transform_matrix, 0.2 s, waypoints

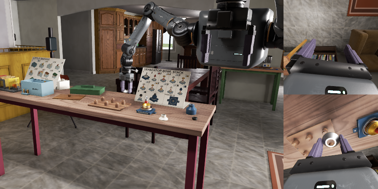R -11 -678 118, 0 0 -100, 0 100 0, 54. L 623 150 435, 0 0 -100, 0 100 0, 94. Base. Camera 1245 322 487, -80 -55 -24, -57 82 2
right matrix: -1.000 0.000 0.001 -0.011 0.000 1.000 0.001 -0.678 -0.001 0.001 -1.000 0.118; gripper: 0.054
left matrix: -1.000 0.000 0.000 0.623 0.000 1.000 -0.001 0.150 0.000 -0.001 -1.000 0.435; gripper: 0.094
base: 0.000 0.000 0.000

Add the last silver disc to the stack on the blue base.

right matrix: -1.000 0.000 0.001 -0.006 0.000 1.000 0.003 -0.626 -0.001 0.003 -1.000 0.130; gripper: 0.052
left matrix: -1.000 0.000 0.000 0.623 0.000 1.000 0.000 0.150 0.000 0.000 -1.000 0.436
